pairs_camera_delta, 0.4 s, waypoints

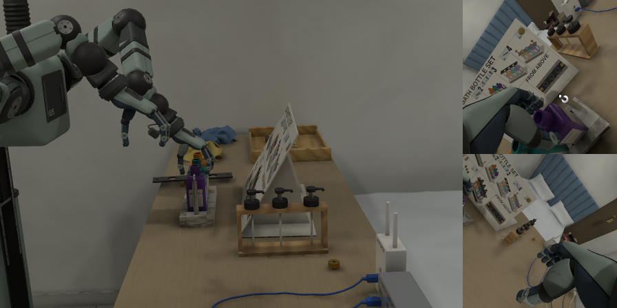R -183 -28 1292, 3 96 27, 100 -4 1, 65, tips 13 1 104, 18 78 105, 3 78 105, -10 78 102. L -98 44 1652, 4 96 26, -100 3 3, 54, tips 13 -6 104, 17 -73 105, 3 -73 106, -11 -73 102. Base. Camera 603, -5 -97 -26

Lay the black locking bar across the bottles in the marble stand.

R: position x=+0 y=+0 z=+0 rotation rx=-0.4 ry=-0.2 rz=-0.4 grip=+1 thumb thumb_x=+0 thumb_y=+0 thumb_z=+0 index index_x=+0 index_y=+0 index_z=+0 middle middle_x=+0 middle_y=+0 middle_z=+0 ring ring_x=+0 ring_y=+0 ring_z=+0 | L: position x=-2 y=-40 z=-11 rotation rx=+0.0 ry=+0.0 rz=+0.1 grip=-1 thumb thumb_x=+0 thumb_y=+0 thumb_z=+0 index index_x=+0 index_y=+0 index_z=+0 middle middle_x=+0 middle_y=-1 middle_z=+0 ring ring_x=+0 ring_y=+0 ring_z=+0 | base forward=+0 left=+0 turn_left=+0.0
